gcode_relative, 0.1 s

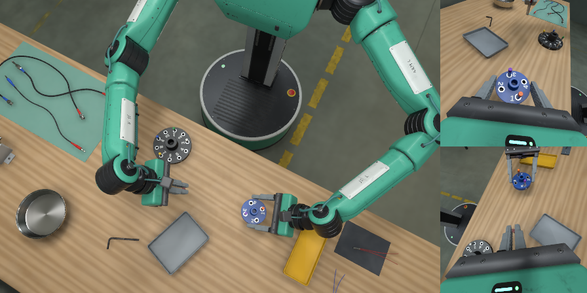R 725 28 963, -25 55 -80, 91 41 0, 7. L 689 233 877, 18 -78 -59, -97 -22 0, 74. Camera 817 180 1780, -28 -13 -95, -41 91 0

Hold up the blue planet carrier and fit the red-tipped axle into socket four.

T1 G91 G1 X1.2 Y11.8 Z2.3 A0.0 B0.0 C0.0 S0.5
T2 G91 G1 X11.8 Y-19.8 Z4.7 A-0.1 B-0.5 C-0.9 S64.5
